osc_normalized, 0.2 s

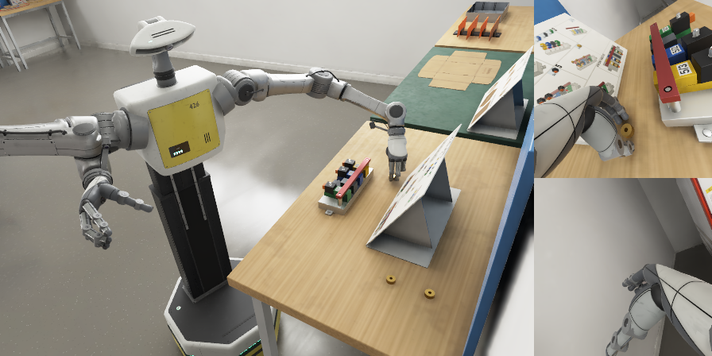R 529 -323 427, 85 42 -31, 48 -86 17, 104, tips 9 -10 133, 25 112 135, 7 113 135, -11 113 131. L 452 647 21, 0 1 -100, -76 65 0, 40, tips 14 -23 134, 26 -79 136, 7 -79 136, -11 -43 71. Base. Camera 1237 -404 935, -70 43 -57, 59 80 -11

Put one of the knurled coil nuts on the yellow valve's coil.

[0.000, 0.000, 0.000, 0.000, 0.000, 0.000, -1.00, 0.000, 0.000, 0.000, 0.000, 0.000, 0.000, 0.000, 0.000, 0.000, 0.000, 0.000, 0.000, 0.001, -0.003, -0.030, -0.002, 0.002, 0.014, 0.23, 0.000, 0.000, 0.000, 0.000, 0.000, 0.000, 0.000, 0.000, 0.000, 0.000, 0.000, 0.000, 0.000, 0.000, 0.000]
